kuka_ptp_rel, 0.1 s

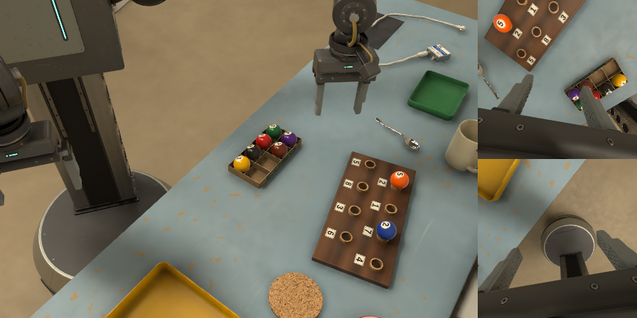R joints 137 -8 -130 103 -34 36 -157, 457 8 994, 0 0 -100, 0 -100 0, 110. L joints -7 116 -2 111 -65 19 104, 384 573 969, 11 -1 -99, -24 -97 -1, 69. Torso joints 658. Camera 965 197 1554, -64 19 -75, 28 96 0

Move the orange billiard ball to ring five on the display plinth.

R: PTP_REL {A1 -0.02, A2 -0.02, A3 -0.02, A4 -0.06, A5 0.00, A6 0.03, A7 -0.02}
L: PTP_REL {A1 -2.46, A2 -0.96, A3 0.03, A4 -4.52, A5 2.61, A6 0.44, A7 -7.09}
L: GRIP(57.9)
